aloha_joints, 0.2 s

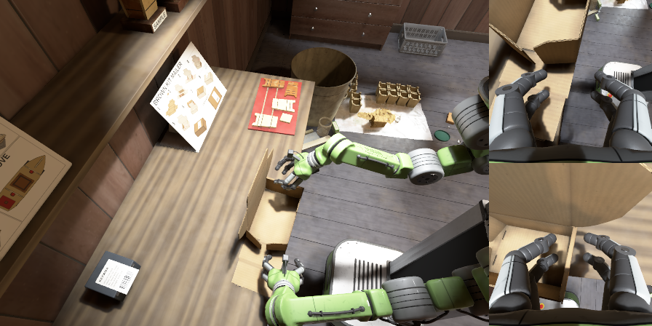R joints -13 -37 86 64 22 -88 121, 576 -101 115, 63 8 -77, 12 -99 0, 41, tips 19 -29 146, 18 28 146, -18 29 147, -18 -29 146. L joints 21 -13 77 35 89 -133 44, 509 192 47, 8 -63 -77, -99 -13 0, 72, tips 18 44 147, 18 -44 147, -18 -44 146, -18 44 147. Torso joints 680. Base. Camera 539 447 996, 17 -54 -83, -96 -26 -3
[0.360, -0.230, 1.339, 0.616, 1.559, -2.326, 0.776, 0.57, 0.018, 0.044, 0.147, 0.018, -0.044, 0.147, -0.018, -0.044, 0.146, -0.018, 0.044, 0.147, -0.222, -0.646, 1.508, 1.121, 0.387, -1.533, 2.114, 0.33, 0.019, -0.029, 0.146, 0.018, 0.028, 0.146, -0.018, 0.029, 0.147, -0.018, -0.029, 0.146, 0.680, 0.000, 0.000, 0.000]

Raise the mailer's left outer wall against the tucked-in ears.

[0.350, -0.155, 1.307, 0.569, 1.567, -2.340, 0.771, 0.57, 0.018, 0.044, 0.147, 0.018, -0.044, 0.146, -0.018, -0.044, 0.146, -0.018, 0.044, 0.147, -0.275, -0.576, 1.531, 1.065, 0.429, -1.690, 2.268, 0.28, 0.019, -0.024, 0.146, 0.018, 0.024, 0.146, -0.018, 0.024, 0.147, -0.018, -0.024, 0.146, 0.677, 0.000, 0.000, 0.000]
